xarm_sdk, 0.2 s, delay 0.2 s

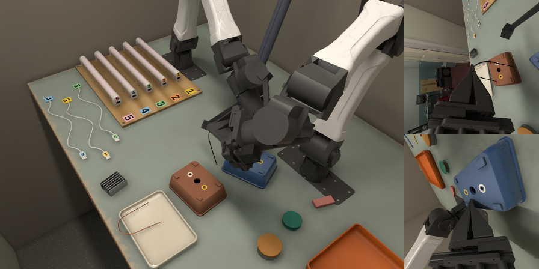R 159 196 40, -3 75 -66, 2 -66 -75, 0. L 293 182 185, 51 -70 -50, -46 27 -84, 0. Camera 590 576 647, -41 -59 -70, -82 58 -1
right.set_servo_cartesian([158.6, 196.0, 40.2, -131.6, 0.0, 2.1])
right.set_gripper_position(0)
left.set_servo_cartesian([292.7, 181.9, 185.5, -120.8, -10.8, -137.6])
left.set_gripper_position(0)

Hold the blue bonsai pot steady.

right.set_servo_cartesian([158.5, 196.0, 40.2, -131.6, 0.0, 2.1])
left.set_servo_cartesian([239.7, 174.5, 169.7, -107.9, -6.0, -151.3])
